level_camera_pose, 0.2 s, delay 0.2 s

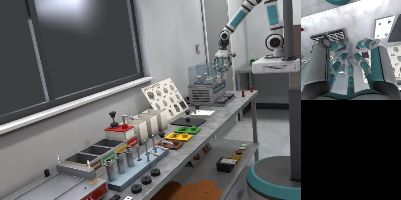R 503 303 2146, -14 98 13, -97 -16 16, 58, tips 0 -41 147, 39 -12 147, 11 14 152, -31 43 147, -17 -7 152. Base. Camera 616, -3 21 98, 99 14 0
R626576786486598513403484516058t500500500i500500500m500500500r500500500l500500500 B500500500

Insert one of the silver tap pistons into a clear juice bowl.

R633564807484598512401484502043m492493496r499500500l509505496
